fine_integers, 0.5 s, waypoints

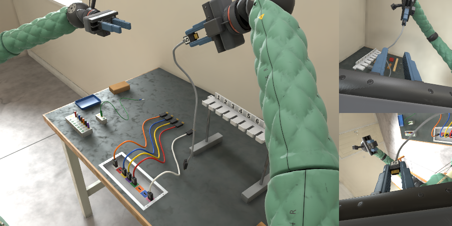R 711 -6 558, -24 82 -52, 9 -52 -85, 20. L 643 274 513, 35 -94 0, -94 -35 0, 32. Camera 301 -555 818, 43 69 -58, 85 -53 0
71093,-605,55769,-21148,-2478,2064,1990,64332,27443,51252,14715,-10150,14686,3190

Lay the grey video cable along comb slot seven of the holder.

71810,-7014,56462,-24932,-2197,1483,0,63773,28828,51299,14723,-10168,14653,3190
